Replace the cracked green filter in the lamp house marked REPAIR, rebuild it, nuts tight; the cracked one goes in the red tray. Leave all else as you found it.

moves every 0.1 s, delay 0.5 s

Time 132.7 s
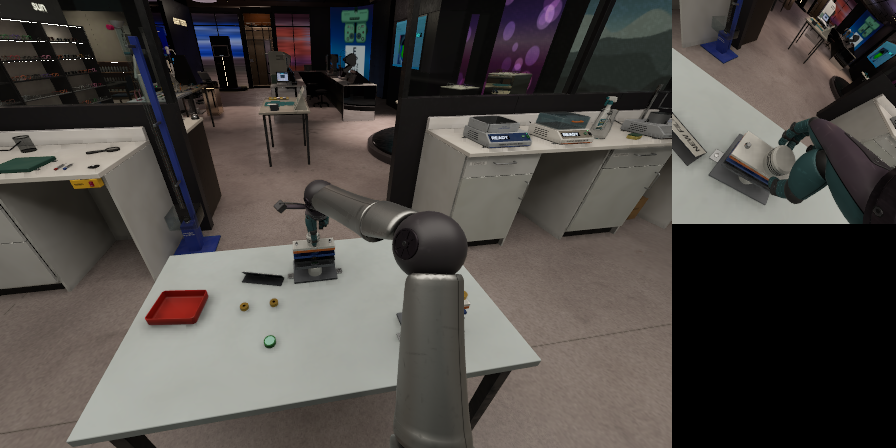C533 R481627426500600500484500599049t515515624i524579625m506579625r490540566l479539559e531557324

Rt502521495i499493498m500494497r500500497l501500497
Rt503527492i499487497m499488496
Rr500500497l501501497
Rt503524493i498486497m499488496r500500497l501501497
Rt504526492i498485497m500486496
Rr500500497l500500498
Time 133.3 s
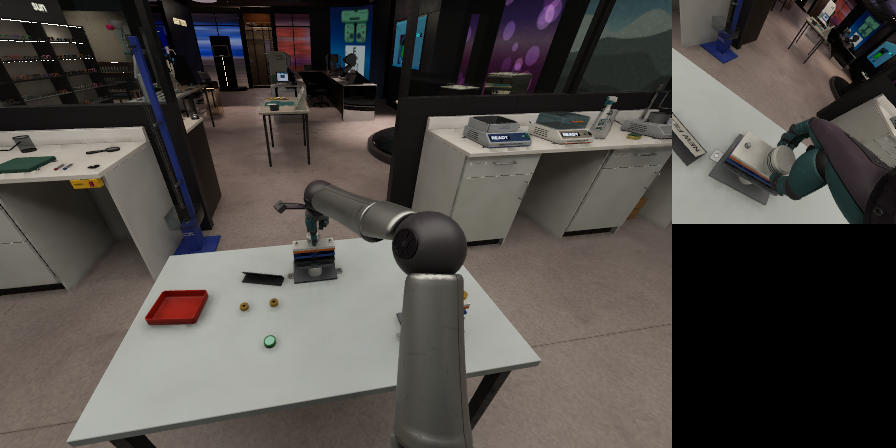C533 R481627426500600500484500599037t515522624i523574625m506573625r490540566l478539559e531557324

Rm500487496r500501497l500500498
Rl500500498
R501493499
R501485499r500501498l500501499
R500476499
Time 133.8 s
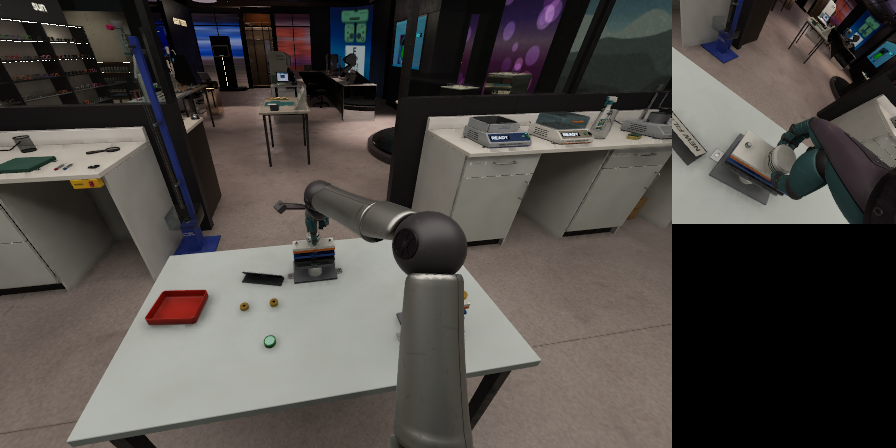C533 R481627426500600500484500599034t514524624i524573625m506572625r490540561l479540554e531557324

R501470499e502498498
R504465497t503527491m500488496r500501499l500501499e504496495
R510463494e507493491
R524471484e515486480
R540484474r499501499
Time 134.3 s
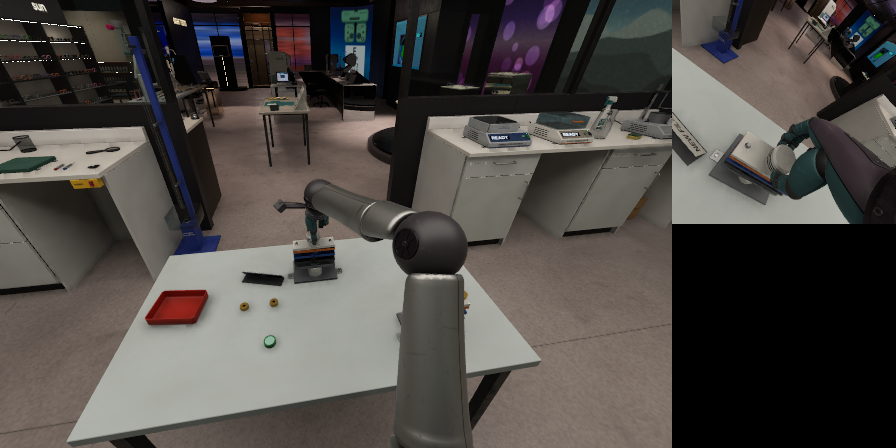C533 R481625426500600500484500599034t515523624i524572625m506572625r490541558l479540552e531557323

R553494466
R559498462
R559502462
R557507463
R547522469
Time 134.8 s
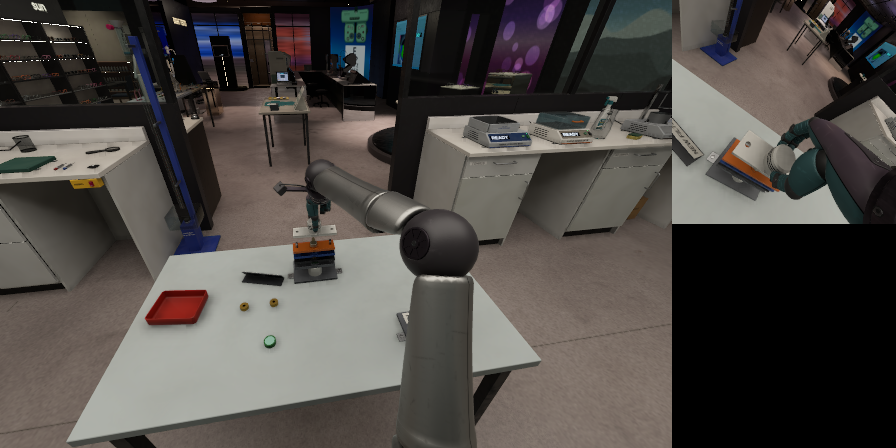C533 R485612423500600500484500599034t515524624i524573625m506572625r490542556l478542551e536552317

R534540477
R519557487e510504504
R509565494
R503566497
R500565498
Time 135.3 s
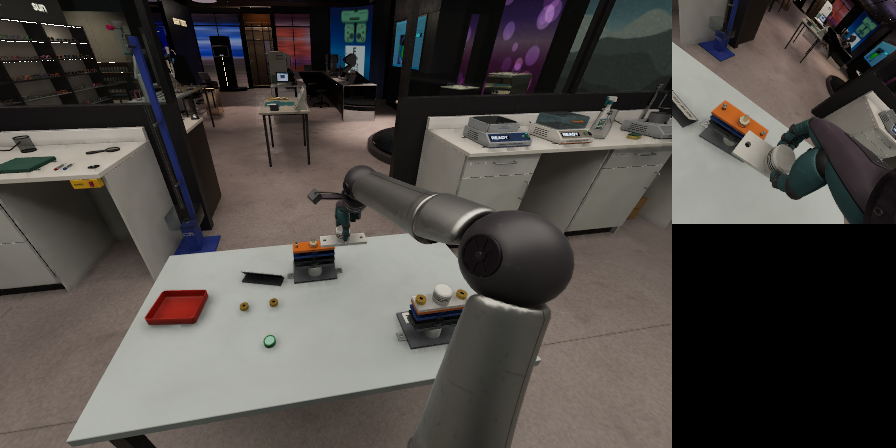C533 R509613408500600501484499599034t515524624i524573625m506572625r490543556l478542551e546543298

R500558498
R500549499
R500535499
R500524499
R500516499
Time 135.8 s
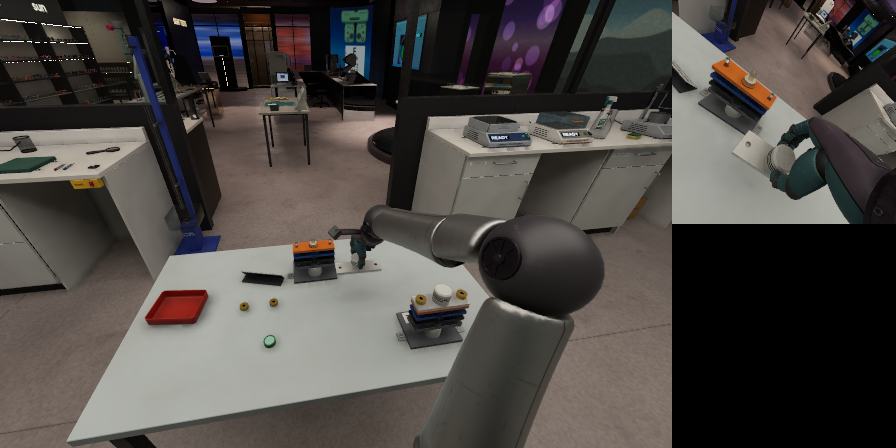C533 R516638404500600500484500599034t515524624i524573625m506572625r490543556l478542551e548546303

R501513499t501523493i499487497m500490497
R501509499t500510498i500495499m500496499
Rt500499500i500501500m500501500
Rt500497500i500503500m500503500
Rt500496500i499505500m500504500
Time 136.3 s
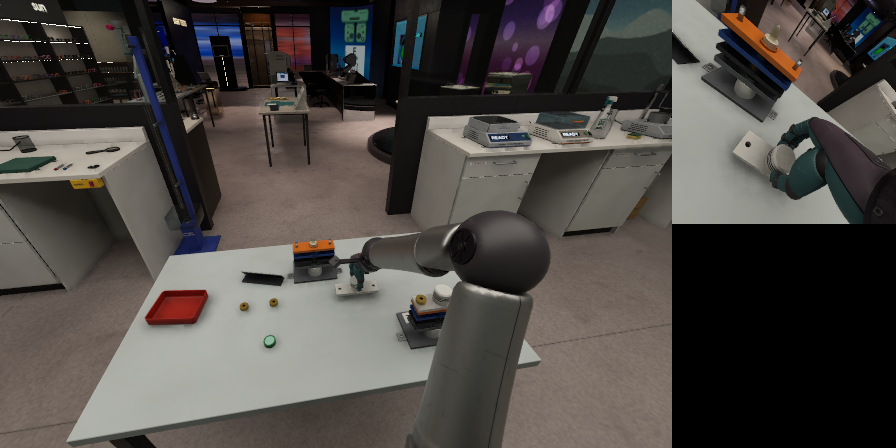C533 R516656404500600500484500599034t515524624i524573625m506572625r490543556l478542551e544549311

Rt500492500i500507500m500507500r500500503l500499503
Ri500504500m500504500r500499504
Rt500496500i500501500r500498507l501498506
Rl500499503
Rr500501504l500500503
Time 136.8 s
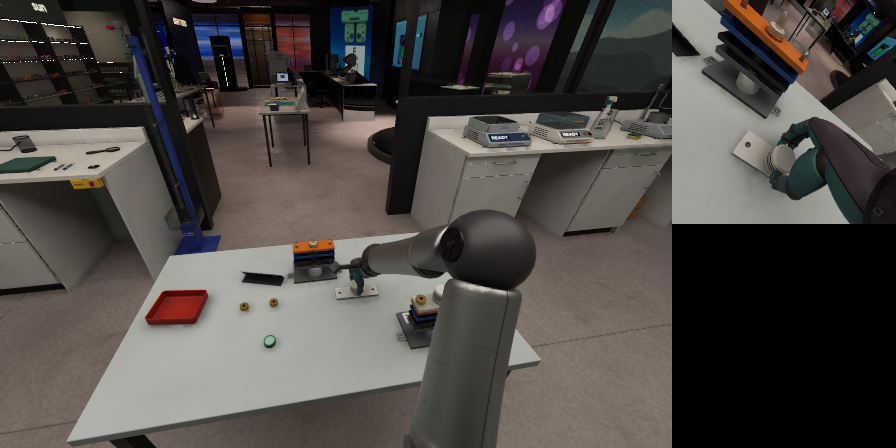C533 R516659404500600500484500599038t515521624i524574625m506574625r490543556l478542551e543550312

Rr500500502l500500502
Rr500500502
Rr500499502
Rl501500501
hold
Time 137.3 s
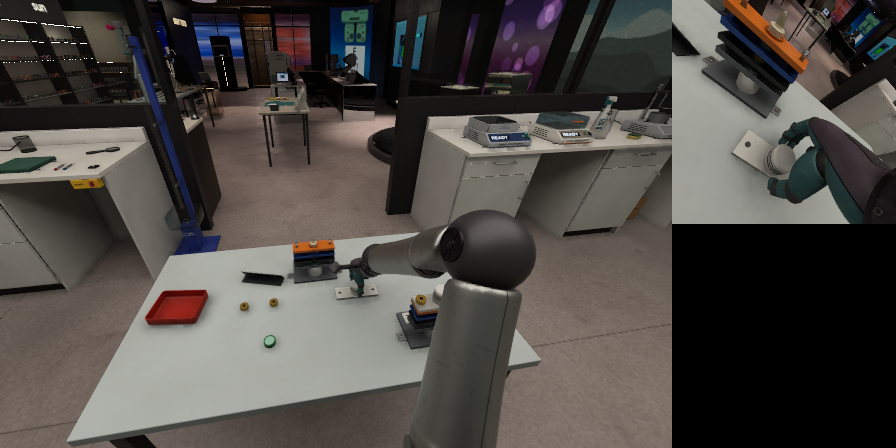C533 R516659404500600500484500599050t515514624i524579625m506579625r490541563l478540556e543550312

R500493499
R500485499l500499501
R500472500
R500461499
R500451499e513491478
R500445499
R500444499l501500500
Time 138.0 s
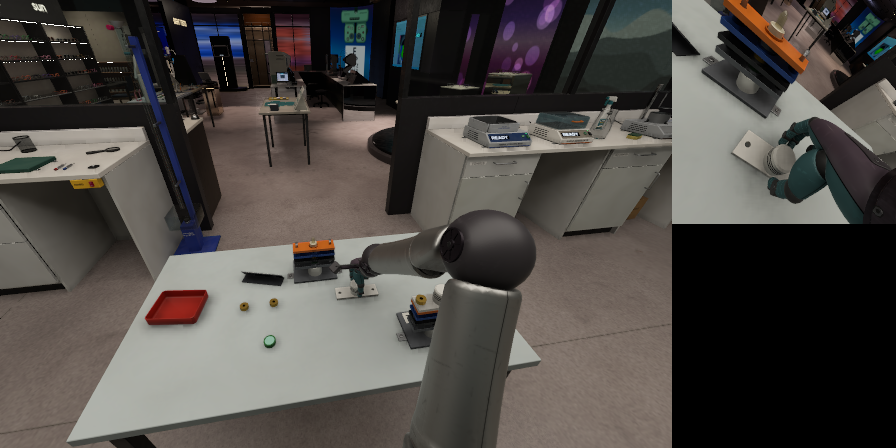C533 R516658403500600500484500599050t515515624i524579625m506579625r490541566l479540559e544549311

R499443500t500497500i500503500m500503500
R491448505
R481455512
R465470521
R453485529
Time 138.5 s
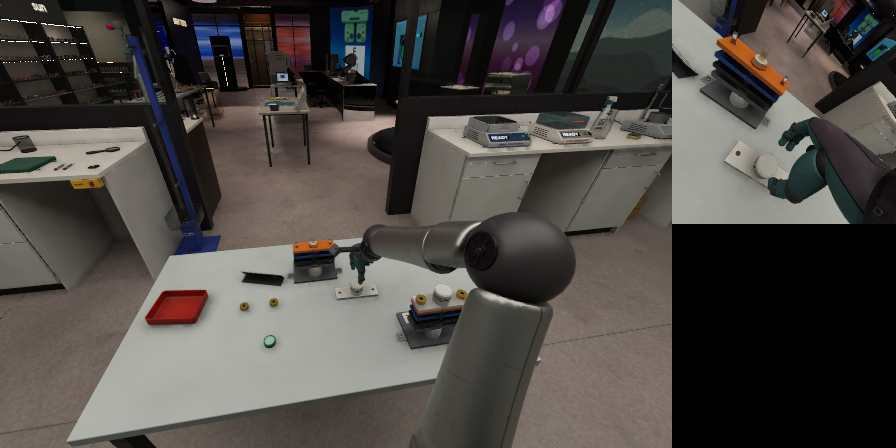C533 R516640404500600500485500599050t515515624i524579625m506579625r490541566l478539559e548545302

R446495534
R443499536e476522546
R445500534e474524544
R448501532e472526540
R461508524e476522531
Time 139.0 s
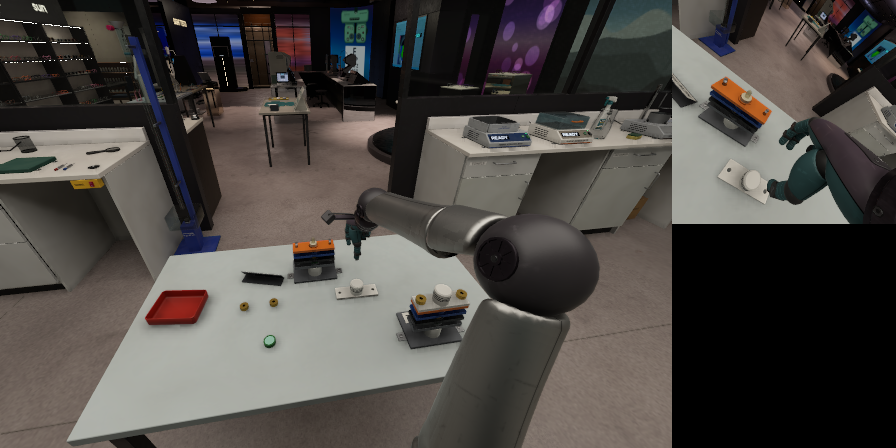C533 R508621409500600500484500599055t515512624i524582625m506582625r490541566l479539559e544545304

R475517515
R489524507
R496527502
R500524500
R500519499
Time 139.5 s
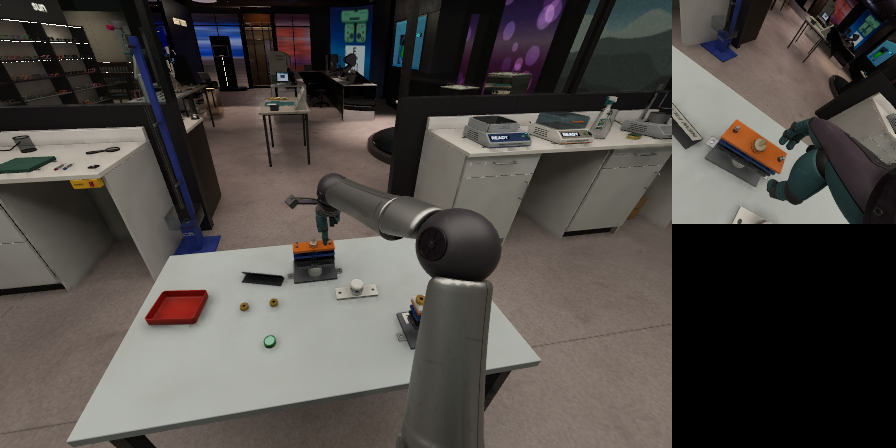C533 R485621424500600500484500599055t515512624i524582625m506582625r490541566l479539559e533555321

R501514499
R501512499
R501508499
hold
hold
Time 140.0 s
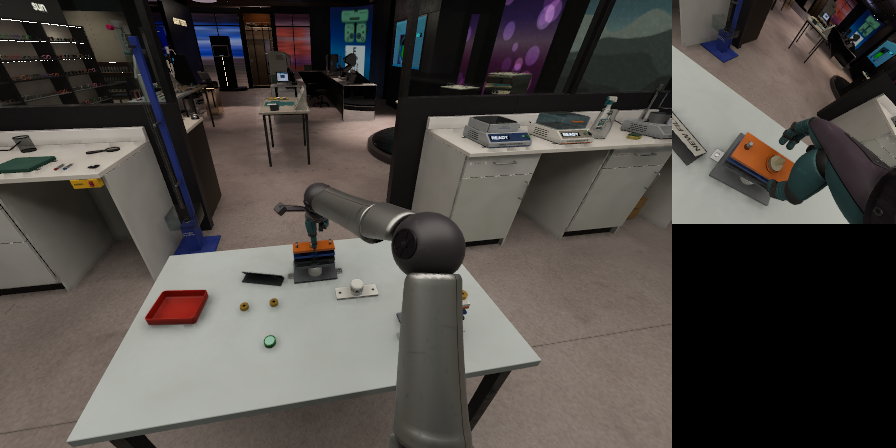C533 R480631427500600500484500599055t515512624i524582625m506582625r490541566l479539559e531558325

R501500499t500505500i500496500m500497500
Rt500512500i500488500m500488500
Rt500503500i500498500m500497500
Rt501511499i500496499m500495499r500500499l500500499
Rt502521495i499492498m500493497r500500497l500500498
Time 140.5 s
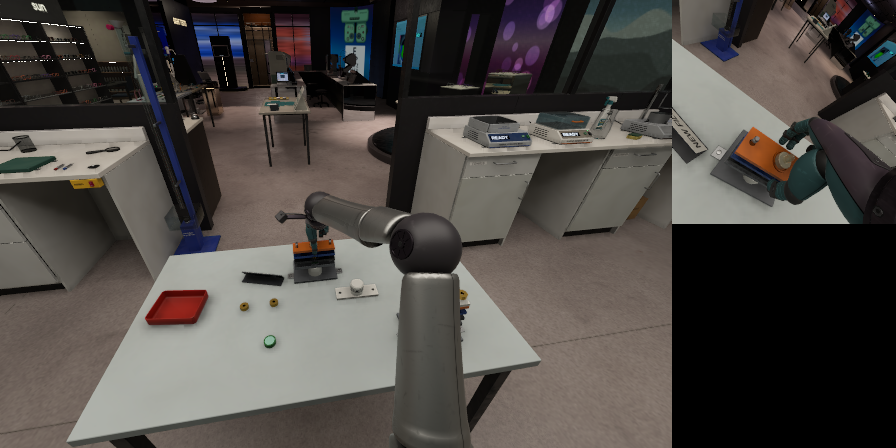C533 R480635427500600500484500599055t515512624i524582625m506582625r490541566l479539559e531559326

Rt503531491i499486497m499487496l501500497
Rt502529492m499487496r500500497
Rt502530492i499484497m499484496r500500497l501501497
hold
Rt503530491r500500497l500500498
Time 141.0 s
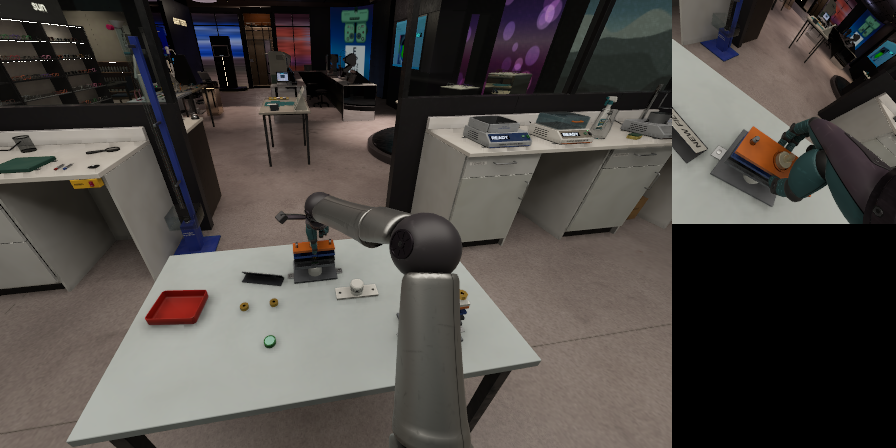C533 R480635427500600500484500599043t515519624i524577625m506576625r490541565l479539559e531559326

Rr500501497l500500498
hold
hold
R500494499r500501498l500501498
R500488499
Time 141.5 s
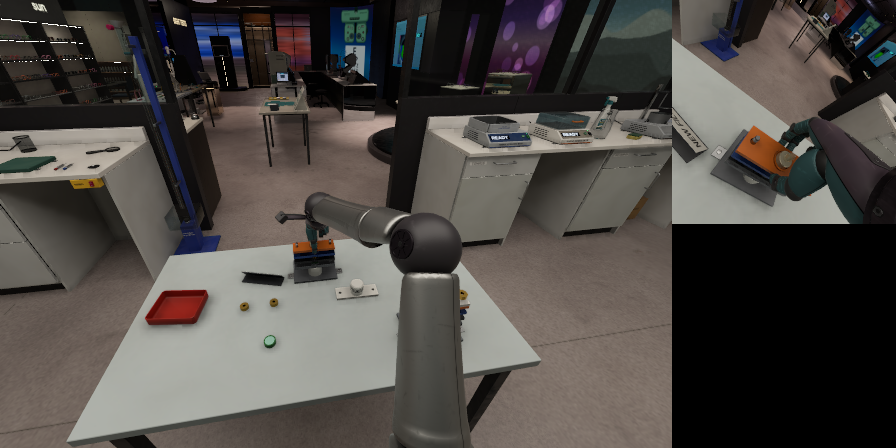C533 R480635427500600500484500599040t515520624i524575625m506575625r490540561l479540555e531559326

R500480499
R501475499i498485497r500501499l500501499
R501470495
R502466489
R504473472500500498500e505480476
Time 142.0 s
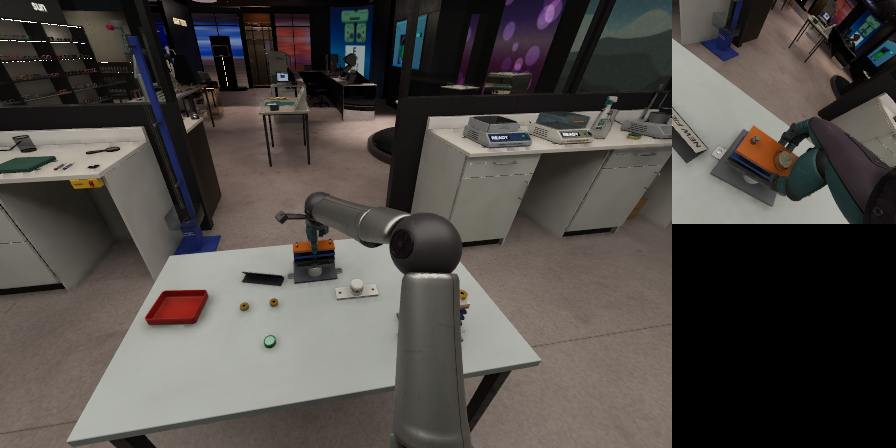C533 R480635427500600500484500599040t515520624i524575625m506575625r490542558l478540552e531559326

R507484453500500496500e506472463
R508498440501500495500e504468453
R509509436501500495500e500470451
R507527448500500496500e496481466
R506545465500500497500e493493487
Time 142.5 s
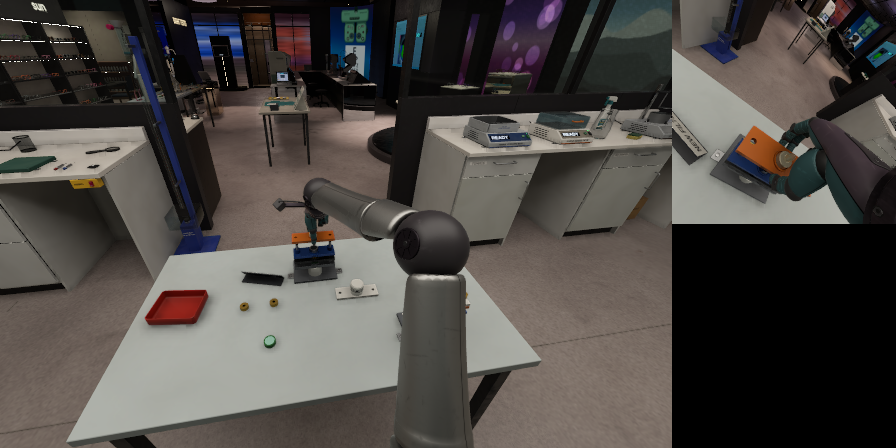C533 R481622423501600500485500599040t515520624i523575625m506575625r490543556l478541551e532554320

R503560482e490504508
R502566492e487510520
R500563497e484513524
R500556498e482514524
R500544499t501530491m500485495e484512519
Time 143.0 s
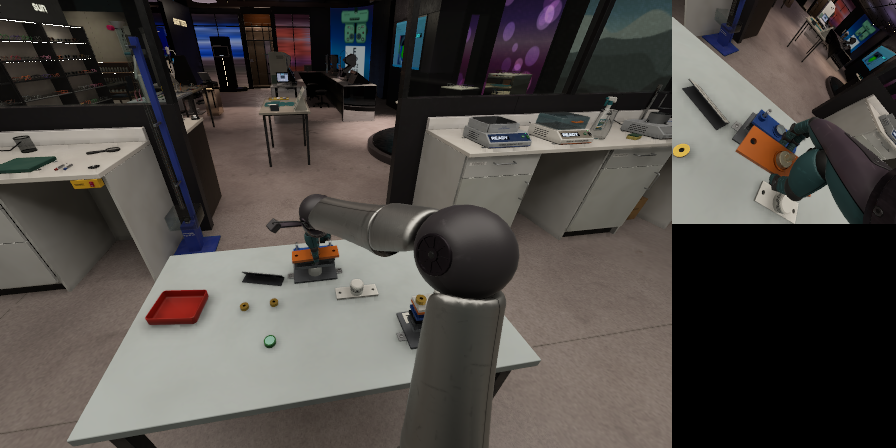C533 R484629401507600502485500599040t515520624i523575625m506575625r490543556l478541551e531544304

R501532499
R501518499
hold
R501501499
hold
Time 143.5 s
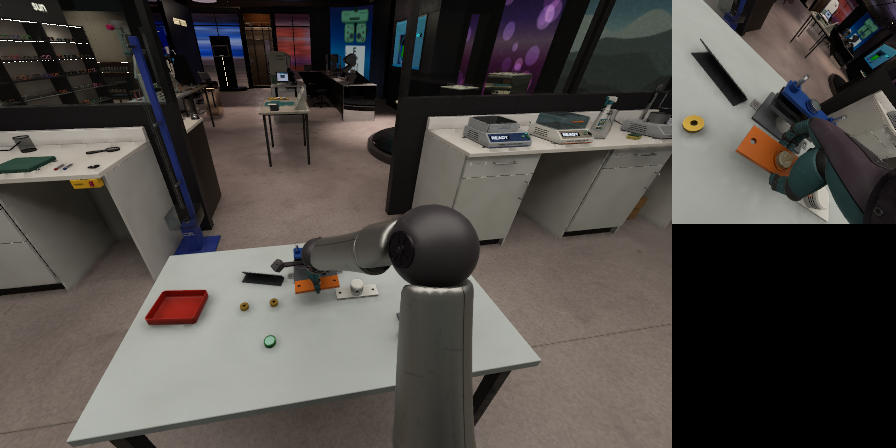C533 R484655399508600501484500599040t515520624i523575625m506575625r490543556l478541551e525549313

hold
R501503499500501500500
R501506499
R501509499500501500500
R500509499500501500500t502523494i499489498m500489497
Rt501508499i500496500m500496499
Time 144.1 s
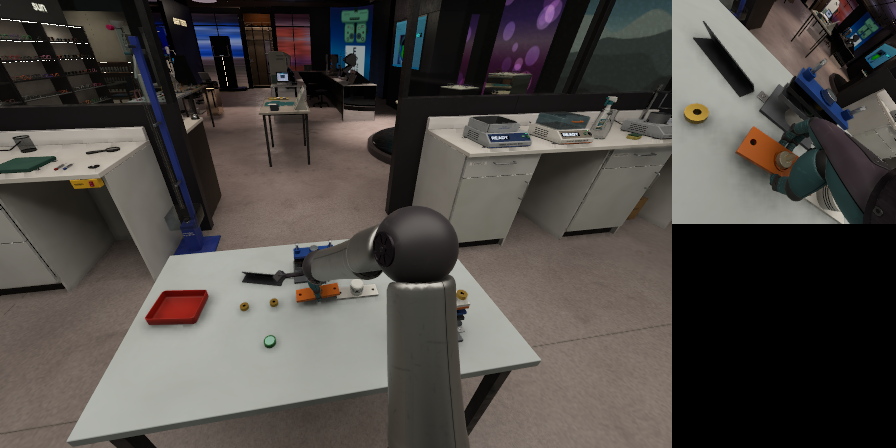C533 R484660399508600501484500599040t514520624i523575625m506575625r490543556l478541551e523550315

R501503499500501500500t500499500i500501500m500501500
Rt500497500i500503500m500503500
R501500499t500496500i500505500m500505500
Rt500492500i500509500m500508500r500499502l500500503
Rt501493500i500509500m500504500r500498507l500499503
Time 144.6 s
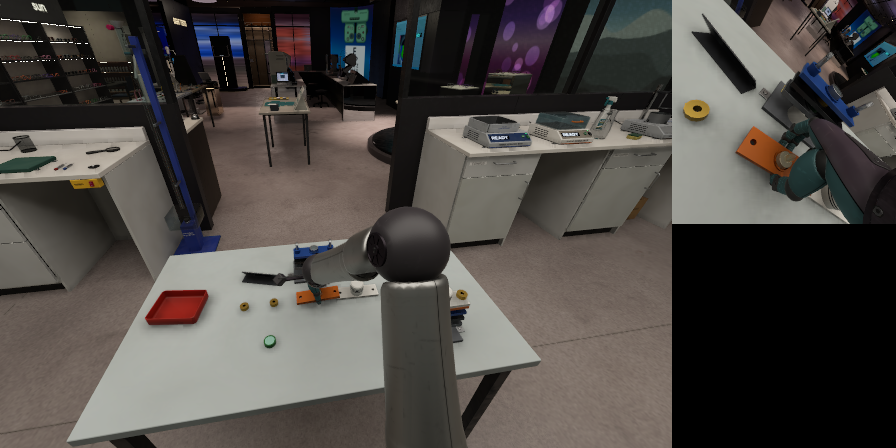C533 R484664399508600501486500599041t514520624i523576625m506576625r490543556l478541551e521551316

R501499499t501496500i500508500m500501500r500498506l501498506
Rt501500500i500505500r500499503l500499504
Rr500500502l500500503
Ri500497500r500500502l500500502
Ri500494500
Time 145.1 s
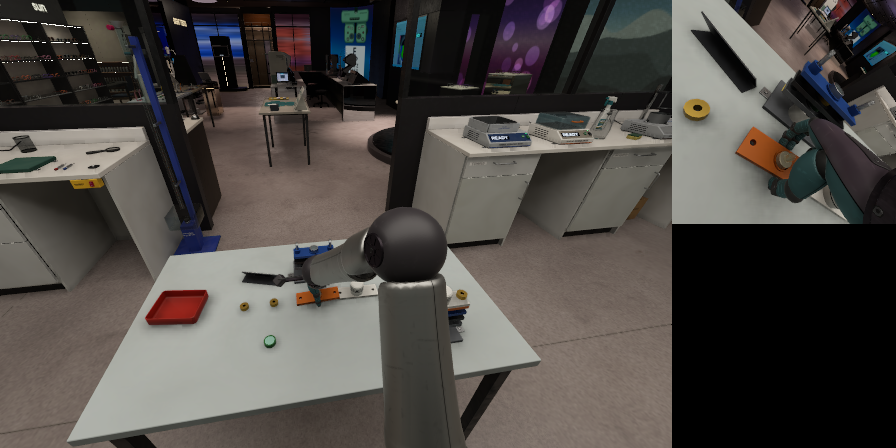C533 R484664399508600501486500599054t514513624i523582625m506582625r490542557l478541552e520551316

Rr500500502
Rr500500502l501500501
R501498499
R501491499
R501482499l500499501
R501468500
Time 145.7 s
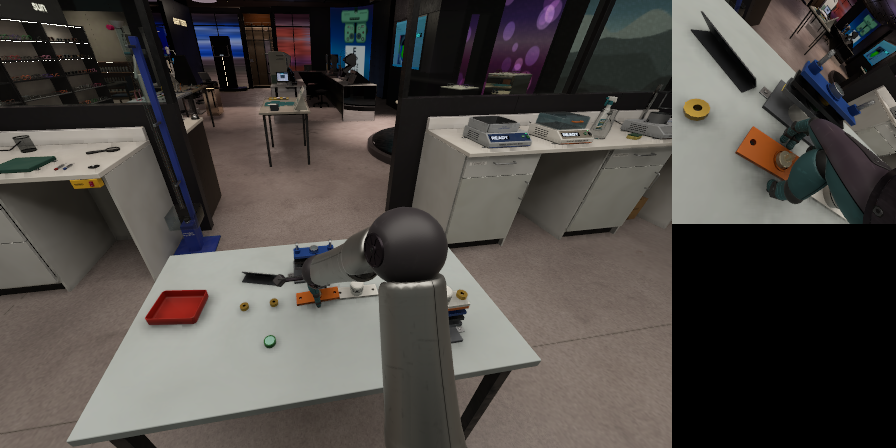C533 R484664399508600501487500599057t515512624i523585625m506582625r490540564l478540558e520551316

R500457500
R501447500
R500443499
R501441499e517488478
R500442500e515491481
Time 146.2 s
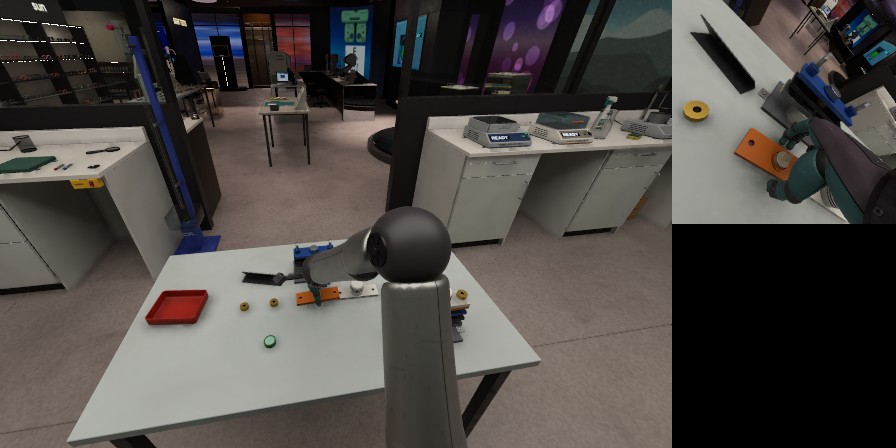C533 R484660398508600501487500599055t515512624i523582625m506582625r490540566l479539559e523549314

R500447509500500501500
R498456520500500502500
R496473537499499503500
R494487549499499504500
R494497555499499504500
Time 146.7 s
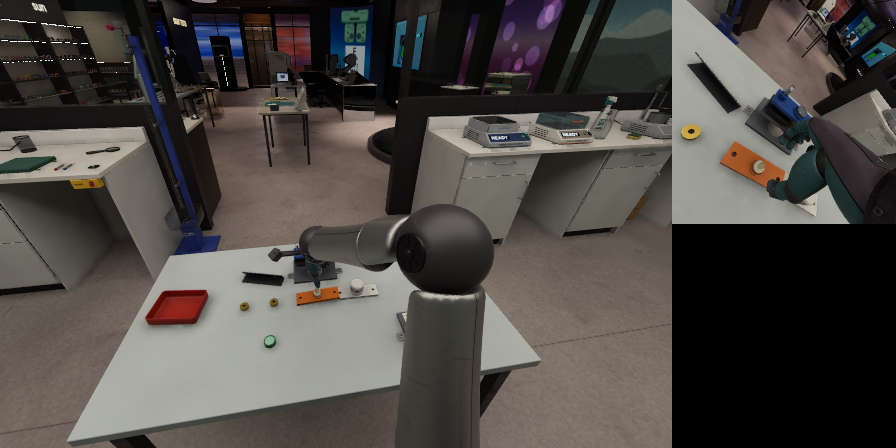C533 R484637399508600501487500599055t515512624i523582625m506582625r490540566l479539560e530544304

R494501553500499504500
R496507541500499504500
R498513528
R499520515
R500524506
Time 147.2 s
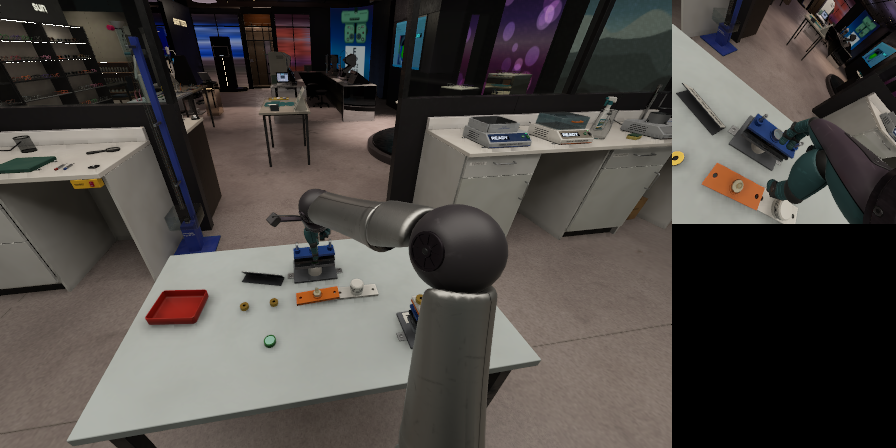C533 R482623412504600500486501599055t515512624i523582625m506582625r490540566l479539560e532549314

R501526501e501507508
R501526499e502506507
R501524499
R500521499
R500520499
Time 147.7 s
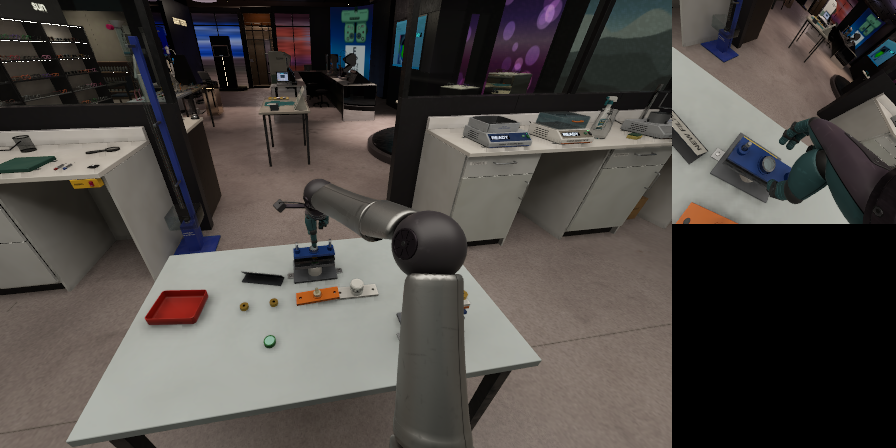C533 R480628427501600499485501599055t515512624i523582625m506582625r490540566l479539560e530558325

R501518499
R501518499
R501517499
R501512499
hold
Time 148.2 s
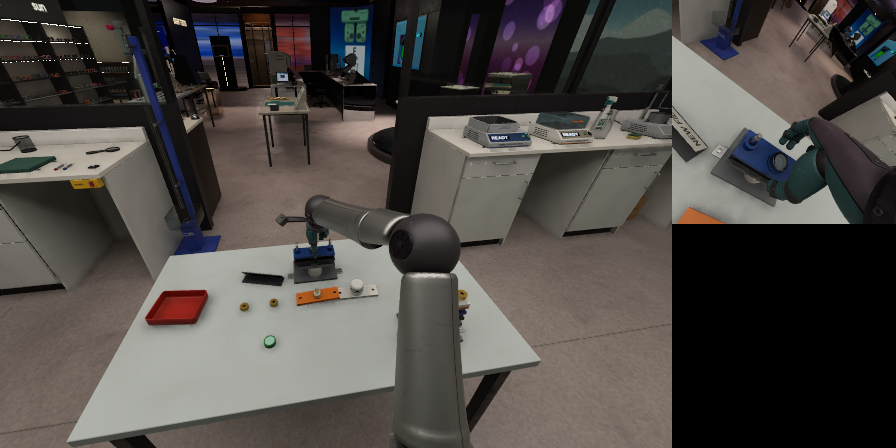C533 R480639427501600500485500599055t515512624i523582625m506582625r490540566l479539560e530560327

hold
Rt500506500i500494500m500494500
R500499499t500512500i500488500m500488500
Rt500504500i500495500m500495500
Rt500508499i500497500m500497499r500500499l500501499
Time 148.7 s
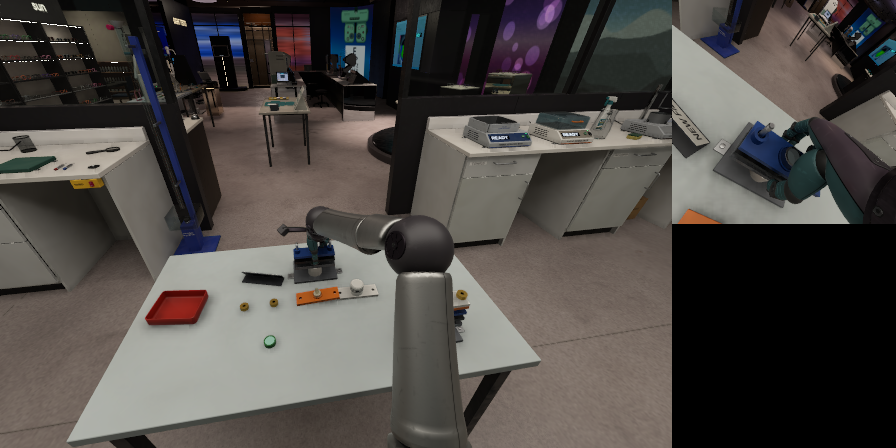C533 R481647427501600500485500599055t515512624i523582625m506582625r490540566l479539560e529562329

Rt501519496i499493498m500493497r500500497l501500498
Rt503530492i499487497m500487496l501500497
Rt503530492i499486497m500487496r500500497l501500497
Rt503531491i499484497m499484496r500500497
Rl501500497
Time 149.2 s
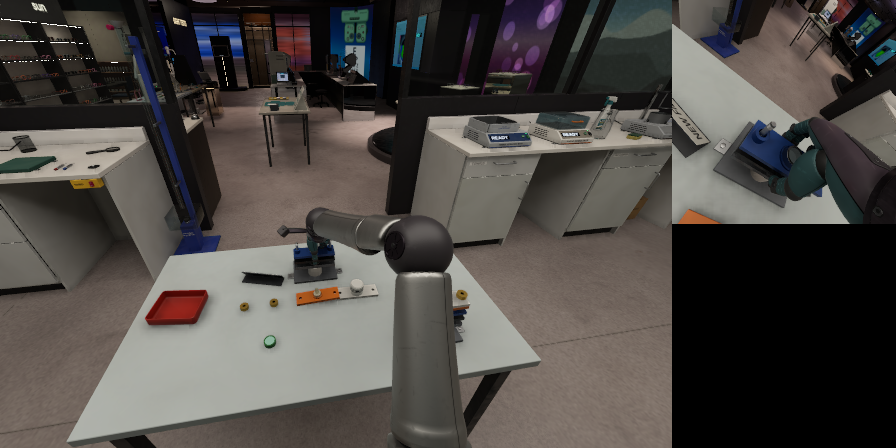C533 R481647427501600500485500599044t515517625i524576625m506576625r490540566l479539560e529562329

Rr500500497l500500498
Rl500500498
Rm500485495r500500497l500500498
R501498499
R501492499
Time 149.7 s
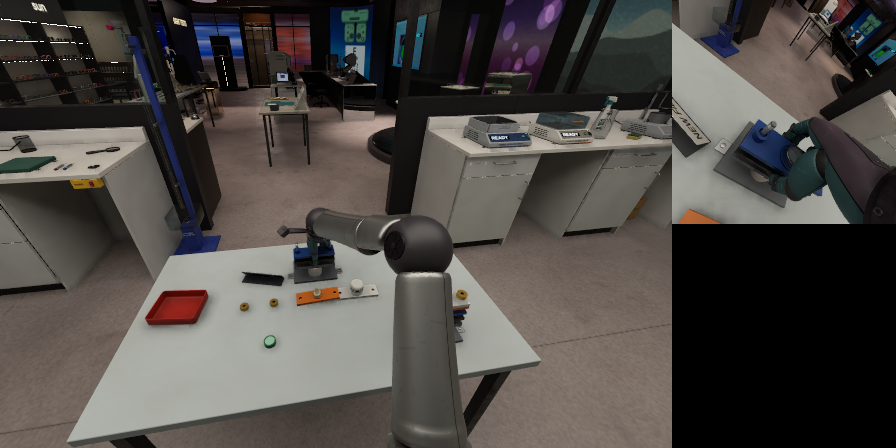C533 R481647427501600500485500599040t515520624i524575625m506575625r490540561l479539556e529562329

R500484499r499501498l500501499
R500475499
R501470499
R501468499
R501468499r500502499l500501499
R501468499
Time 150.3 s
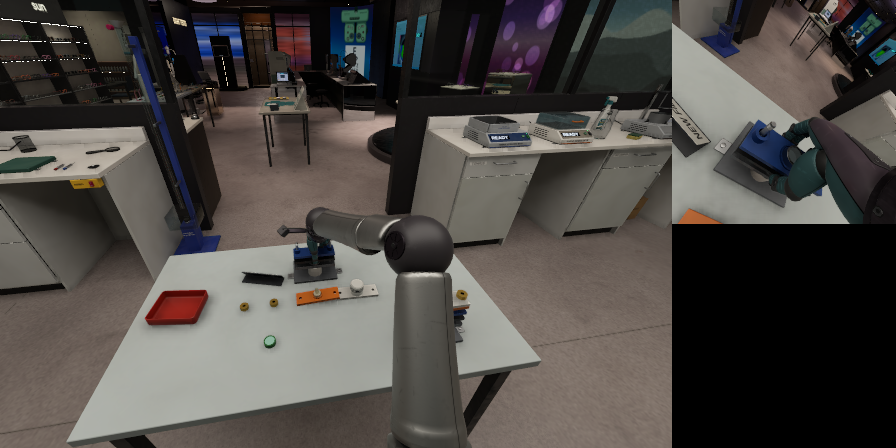C533 R481645426501600500485500599040t515519624i524575625m507575625r490540558l479539553e530561328

R500468499
R497466496e502496494
R491465491
R477474478
R463485466
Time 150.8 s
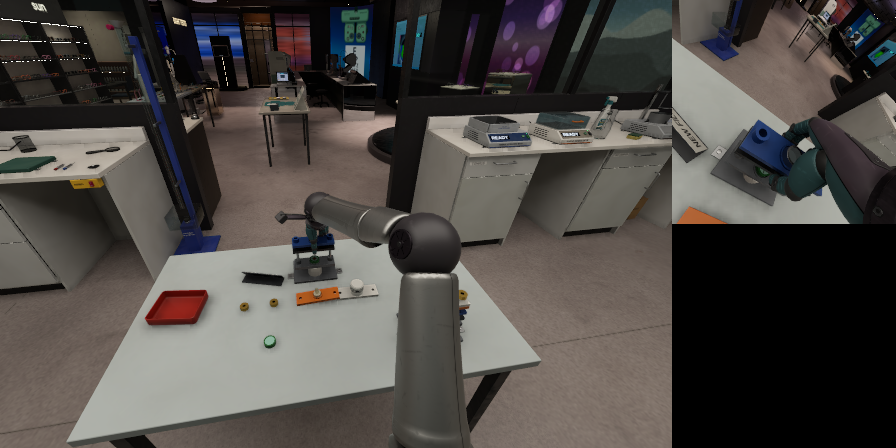C533 R480634426501600500485500599040t515519624i524575625m507575625r490542556l478541551e530559326

R452495456
R449498453
R450498453
R450499453e480491484
R450501453e480493487
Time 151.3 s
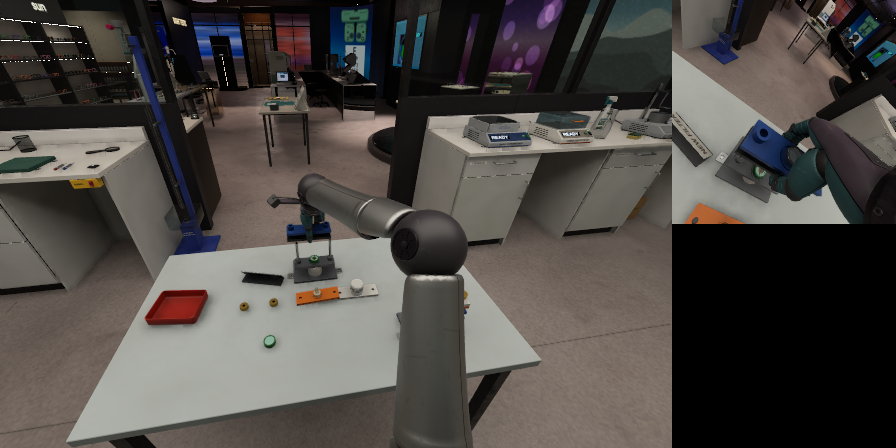C533 R474621421500600500485500599040t515519624i524575625m507575625r490543556l478541551e528554320

R452506455e479496490
R461522463e479500496
R472540473e479506503
R485557484e481511510
R494563493e482514514
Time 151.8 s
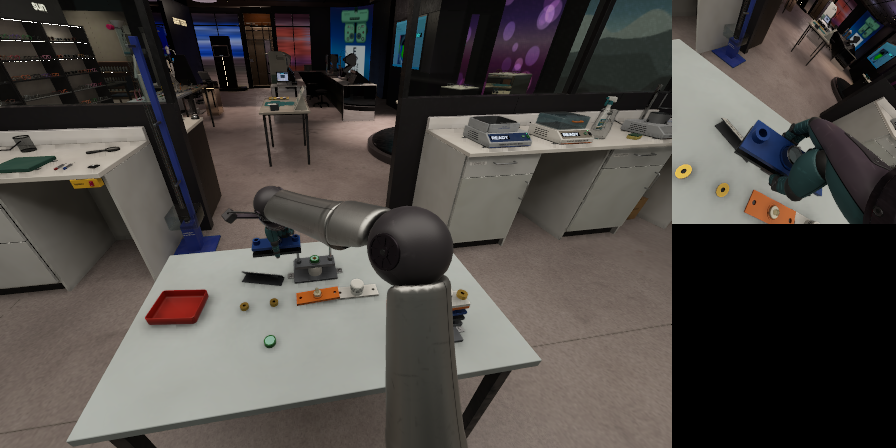C533 R452621401501600500485500599040t515519624i524574625m507575625r490543556l478541551e519549312

R499561497500500501500e483515515
R501554499e484515515
R501541499
R502529499
R502515499
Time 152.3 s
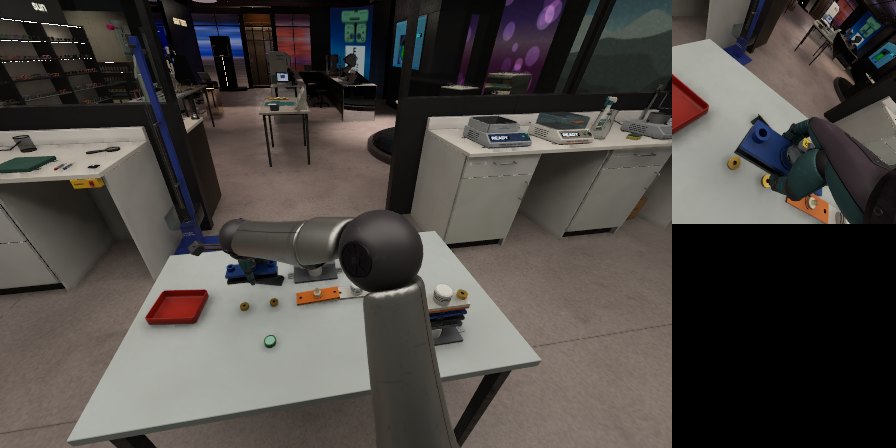C533 R440639390501600500485500599040t515519624i524574625m507575625r490543556l478541551e511551313

R502506499t504531491l500501500
hold
hold
R501501499
R501504499
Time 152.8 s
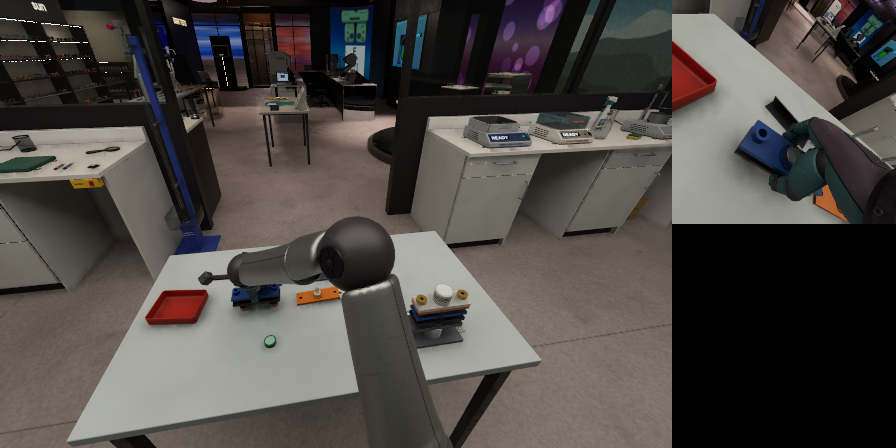C533 R440657390500600500485500599040t515519624i524574625m507575625r490543556l478541551e505556318

R501507499
R501508499t502524494i499488498m499489497
R501506499t501508499i499496500m500496499
Rt500499500i500501500m500501500
Rt500497500i500503500m500503500
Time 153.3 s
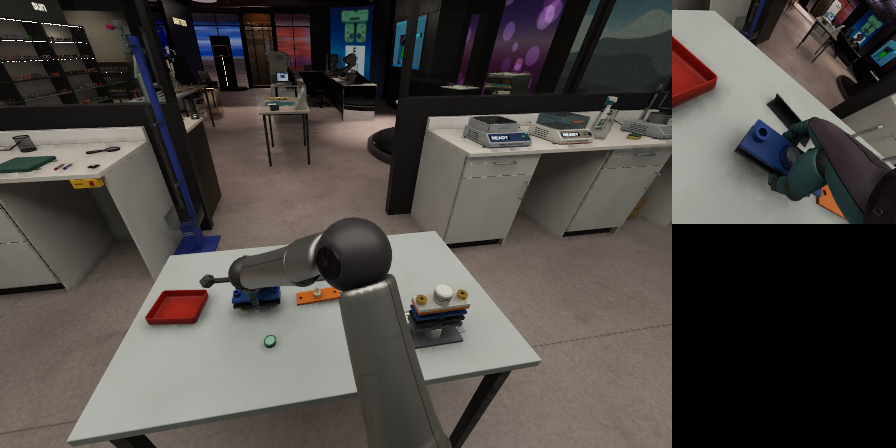C533 R440659390500600500485500599040t516519624i524575625m507574625r490543556l478542551e504556318

Rt500495500i500505500m500505500
Rt499492500i500508500m500508500r500500503l501498502
Rt499494500i500504500m500505500r500499504l500499503
Rt499497500m500502500r500498507l500499504
Rt499500500r500499504l500499503
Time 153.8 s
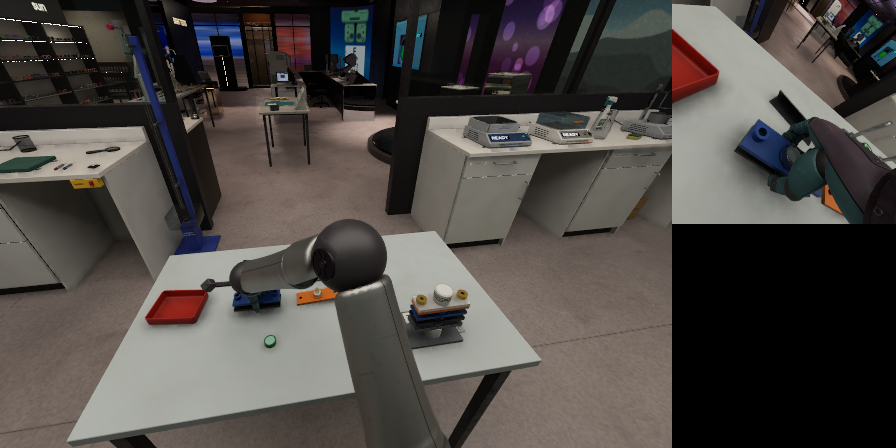C533 R440661390500600500485500599044t516517625i524577626m507576625r490543556l478542551e503557319

Rr500501504l501498504
Rt500501500r500500502
Rr500500502l501499504
Rl500500502
Rr500499501
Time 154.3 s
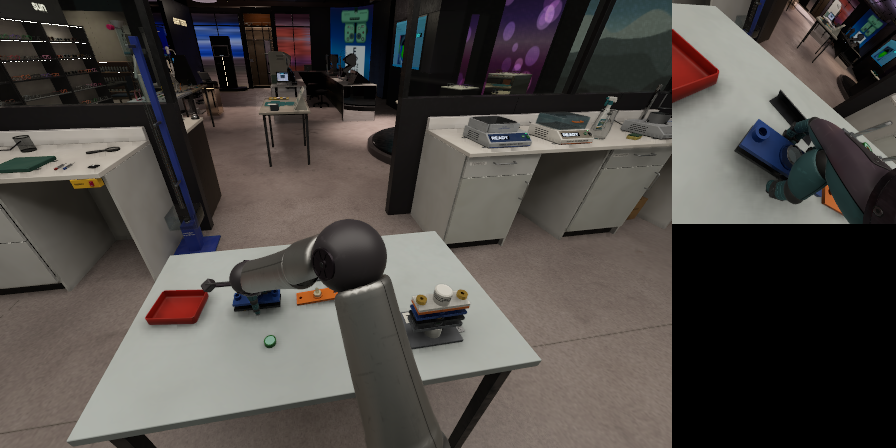C533 R440661390500600500485500599057t515511625i524582626m507582625r490541562l478540555e503557319

R501498500r500499501
R501491500
R501483500r500500501
R501470499r500500501
R501460499
R501451499
R501446499
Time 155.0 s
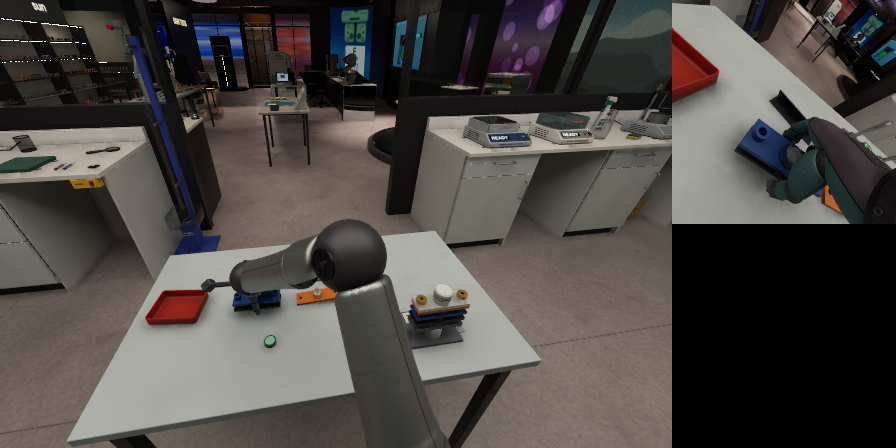C533 R440661390500600500485500599056t515511625i524582626m507582625r490541565l478539559e503557319

R502444499e516488488
R503445500t500505500i500495500m500495500e516489490
R511450508500498500500
R521458517500496500500i500495500m500495500
R535472529500493500500t500504500i500496500m500496500
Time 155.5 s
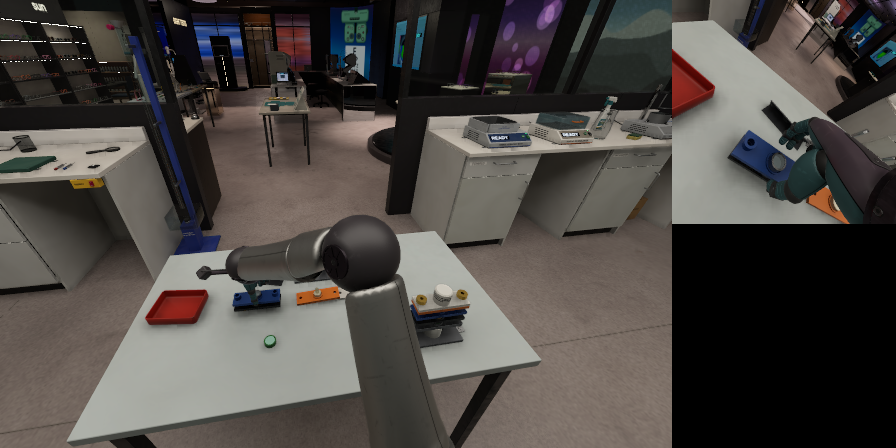C533 R440647390500600500485500599056t515511625i524582626m507582625r490540566l478539559e509552314

R545486538500490500500t500505499m500497499r500500499
R550495543500489500500t500502500m500498500r499500500
R552499545500489500500t500506499i500496499m500496499r500500499e536514523
R553500545500489500500t500499500i500500499m500500501r500500501
R553499545500489500500i500501500m500501500
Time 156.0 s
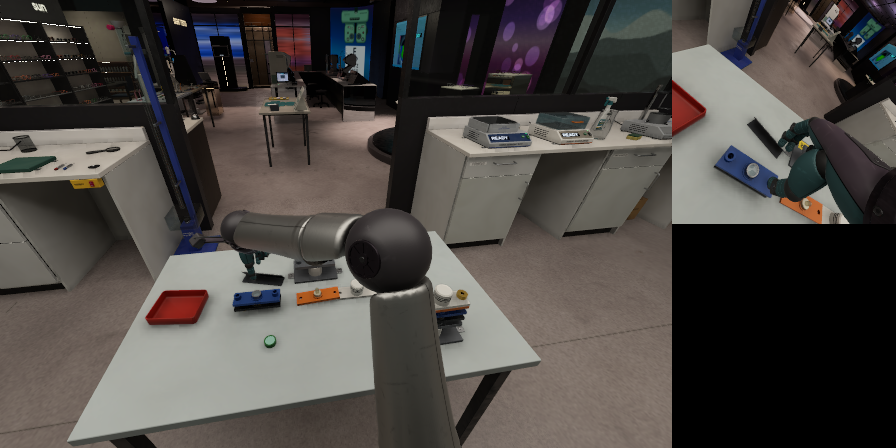C533 R442627393500600500483500599047t515516625i524577626m507578625r490540566l478539559e515548311

R551499544500489501500
R546501540501490500500
R535510529501492500500
R522518517501495500500
R510526507
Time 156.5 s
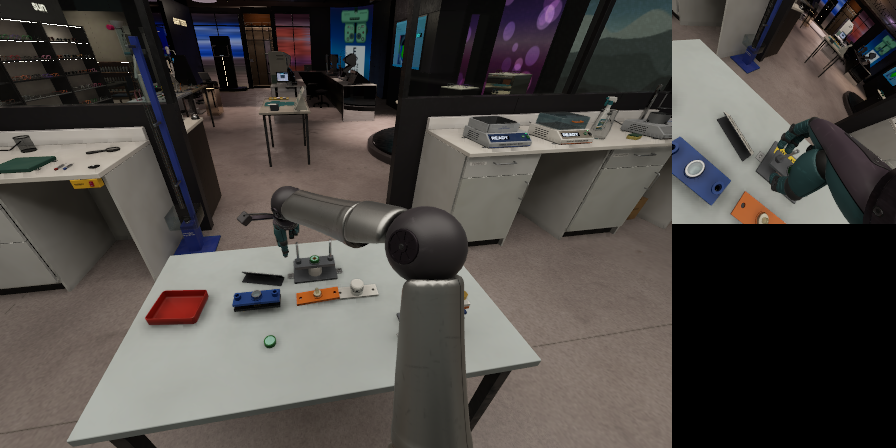C533 R462624410501600500468500595037t515521624i524573625m507573625r490540566l478539559e529552318

R504529502500499500500
R501531500
R501531499
R500531499e502510508
R500528499
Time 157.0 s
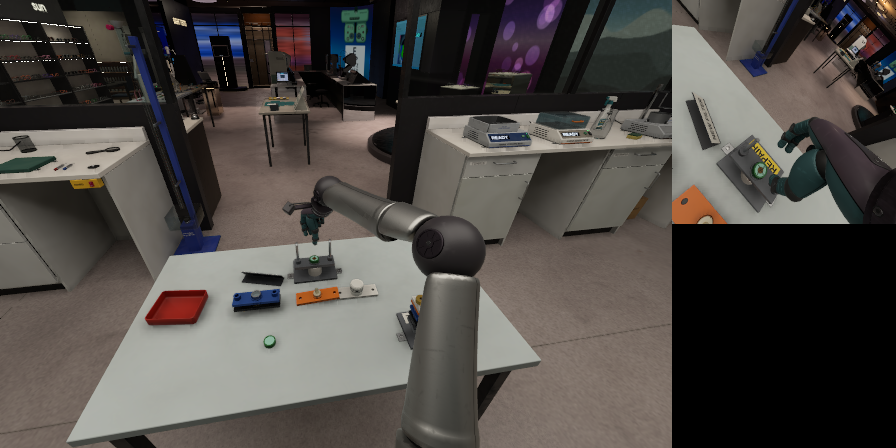C533 R480626426500600500456500590041t515519624i524575625m507575625r490540567l478539559e540561327

R500523499
R501517499
R501512499
R501510499
R500507499
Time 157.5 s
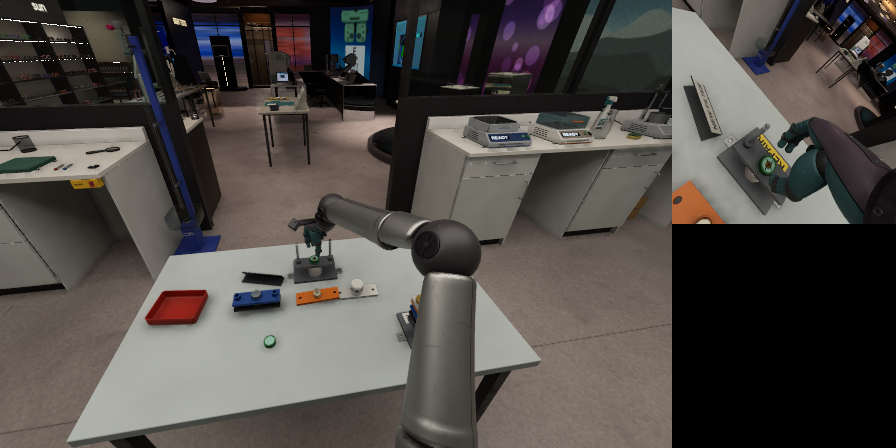C533 R481641426500600500455500589042t515519624i524575625m507575625r490540567l478539559e541566331

hold
hold
Rt500505500i500494500m500494500
Rt500501500i500499500m500499500r500500499
Rt500508499i499496499m500497499r500500498l501500499
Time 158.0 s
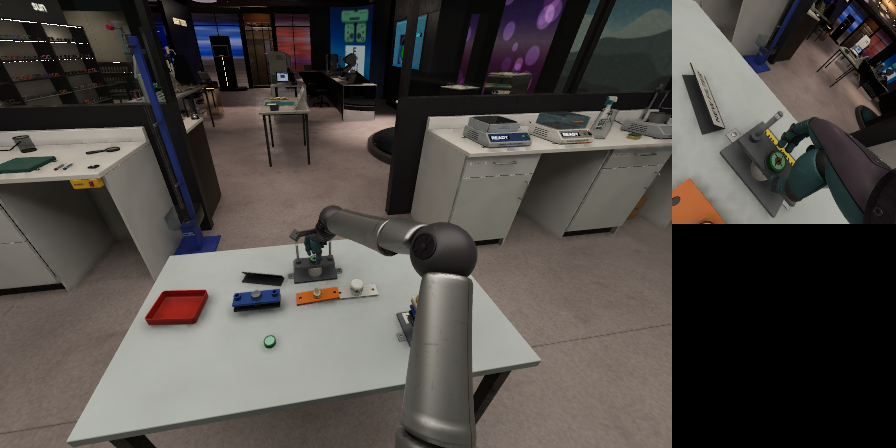C533 R481648426500600500455500589042t515519624i524575625m507575625r490540567l478539559e541567332

Rt500504500i500495500m500495500r500500499l501500500
Rt500505500i500495500m500496500
Rm500496501r500500501l500500501
Rt500499500i500499500m499500500
Rt500506499i499496499m499496499r500500499l500500499
